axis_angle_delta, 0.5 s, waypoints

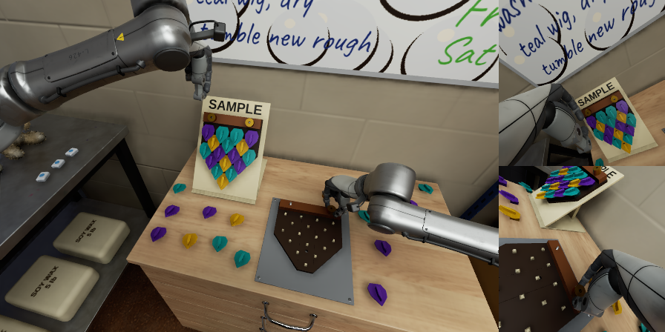R 594 -195 44, -2 0 -100, 87 48 -2, 11, tips 15 32 134, 16 68 135, 7 48 68, -11 46 61. L 654 161 362, 0 0 -100, -100 0 0, 5, tips 17 -35 122, 19 -66 124, 7 -47 80, -11 -44 71. Base. Camera 137 7 636, 72 7 -69, 9 -100 0

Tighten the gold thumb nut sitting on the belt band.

right position: 0.1 -0.1 -0.1; rotation: -0.02 -0.02 -1.00 54.3; gripper: 0.0; thumb: 0.1 1.0 -0.3; index: 0.1 -1.0 -0.3; middle: 0.0 0.0 0.0; ring: 0.0 0.1 -0.1
left position: 0.1 0.1 -0.1; rotation: 0.12 -0.97 0.19 0.1; gripper: 0.5; thumb: 0.0 0.0 0.0; index: 0.0 0.0 0.0; middle: 0.0 0.0 0.0; ring: 0.0 0.0 0.0
base: 0.0 0.0 0.0
